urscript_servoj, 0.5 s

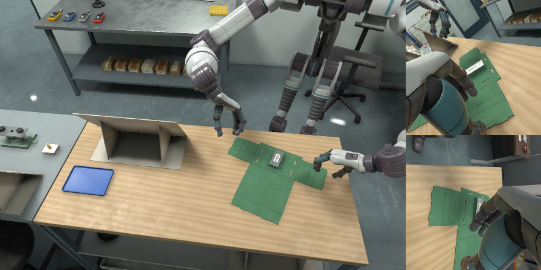R joints 51 44 -33 99 -91 84 62, 688 -210 160, 57 29 -77, -69 68 -26, 50, tips 21 23 153, 30 93 155, 6 93 154. L joints 59 54 -59 92 113 -63 -72, 628 210 67, 0 -23 -97, 0 97 -23, 50, tips 21 -23 154, 29 -93 155, 6 -93 154. Torso joints 546. Base. Camera 1416 73 1042, -57 -32 -76, -46 89 -3
servoj([0.8960, 0.7708, -0.5731, 1.7221, -1.5886, 1.4746, 1.0881]) # right
rq_move(148) # right
set_thumb([0.021, 0.023, 0.153]) # right
set_index([0.030, 0.093, 0.155]) # right
set_middle([0.006, 0.093, 0.154]) # right
servoj([1.0316, 0.9366, -1.0345, 1.5978, 1.9718, -1.0926, -1.2590]) # left
rq_move(148) # left
set_thumb([0.021, -0.023, 0.154]) # left
set_index([0.029, -0.093, 0.155]) # left
set_middle([0.006, -0.093, 0.154]) # left
set_torso([0.546])
set_base([0.000, 0.000, 0.0000])

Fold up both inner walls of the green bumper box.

servoj([0.8538, 0.7552, -0.5630, 1.6859, -1.5481, 1.4411, 1.4206]) # right
set_thumb([0.022, 0.023, 0.154]) # right
set_index([0.030, 0.093, 0.154]) # right
set_middle([0.006, 0.094, 0.154]) # right
set_thumb([0.021, -0.024, 0.153]) # left
set_base([0.000, 0.000, 0.0001])
